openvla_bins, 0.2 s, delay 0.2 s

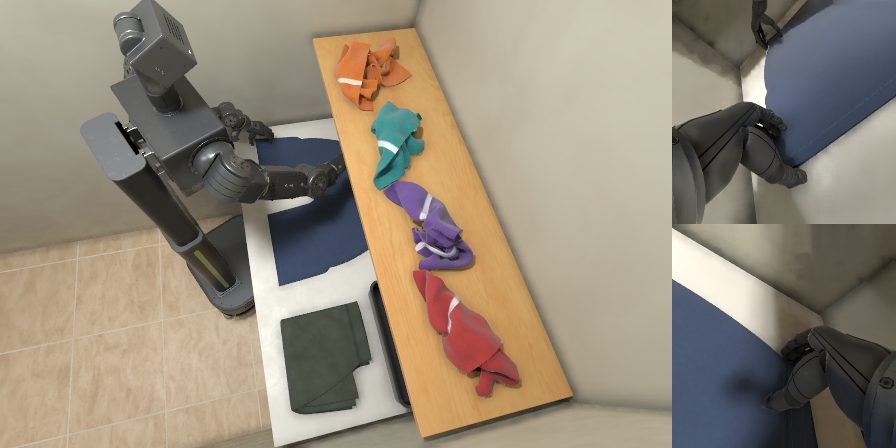R 104 -306 1497, -7 40 92, 30 -87 40, 61, tips 12 2 104, 18 76 106, 3 76 105, -10 77 102, -24 78 91. L -307 -336 1481, -6 40 92, -97 18 -14, 60, tips 13 -3 104, 18 -76 106, 3 -76 105, -10 -77 102, -24 -78 90. Base. Camera 1256, 6 -40 -92

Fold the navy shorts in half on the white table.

128 128 128 128 128 128 194 128 128 128 128 128 128 128 128 128 128 128 128 128 128 128 128 128 128 128 128 128 193 128 128 128 128 128 128 128 128 128 128 128 128 128 128 128 128 128 128
